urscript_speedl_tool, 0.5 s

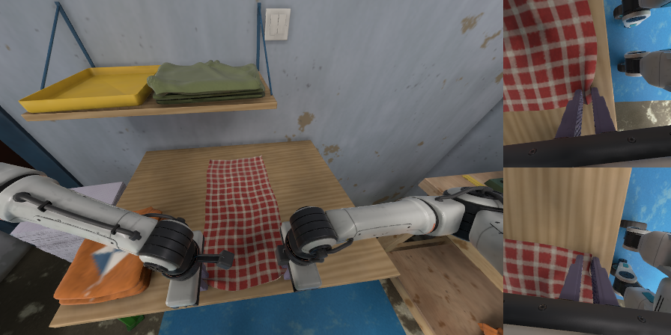R 99 526 145, 0 100 4, 11 4 -99, 16. L -129 526 120, 1 100 4, 10 4 -99, 16. Base. Head -6 43. Camera 1379, 0 68 73, 100 0 0

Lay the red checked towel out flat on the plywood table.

speedl(in_tool([0.000, -0.010, 0.000, -0.02, 0.00, 0.00]), a=5) # right
rq_move(244) # right
speedl(in_tool([0.000, -0.010, 0.001, 0.00, 0.00, 0.00]), a=5) # left
rq_move(253) # left
set_base([0.000, 0.000, 0.000])
set_head([0.00, 0.00])
